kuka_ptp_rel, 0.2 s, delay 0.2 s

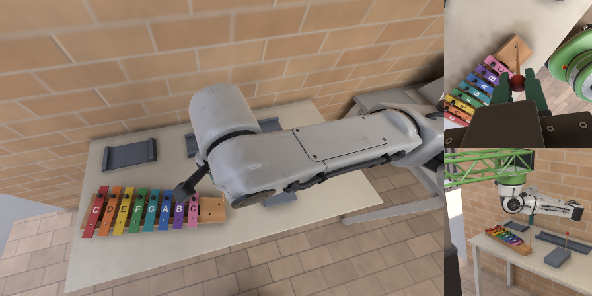R joints 28 75 -95 139 76 -98 142, 644 203 1032, 0 -1 -100, -52 -85 0, 22. Torso joints 518. Base. Camera 509 198 1422, 51 3 -86, 5 -100 0

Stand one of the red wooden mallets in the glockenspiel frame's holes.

PTP_REL {A1 -2.23, A2 -0.46, A3 -0.22, A4 0.22, A5 -0.42, A6 -0.28, A7 2.44}
GRIP(0.0)
